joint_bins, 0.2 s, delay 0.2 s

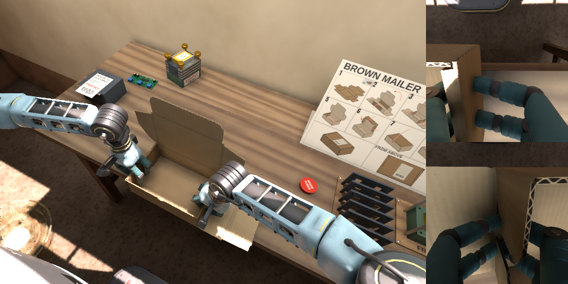R joints 103 45 -122 118 -93 53 161, 415 -116 854, 8 21 -98, 0 98 21, 0, tips 18 -1 126, 19 12 128, -19 8 126, -19 -6 124. L joints 73 47 -86 118 -103 87 159, 400 137 869, 1 -3 -100, 2 100 -3, 2, tips 20 -17 113, 19 -36 133, -19 -36 132, -19 -17 106. Torso joints 675. Base. Camera 172 -205 1512, 55 22 -81, 43 -90 5

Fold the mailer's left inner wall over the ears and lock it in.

128 128 128 128 128 128 128 0 128 128 128 128 128 128 128 128 128 128 128 128 127 128 127 128 126 126 127 0 128 128 128 128 128 128 128 128 128 128 128 128 128 128 128 128
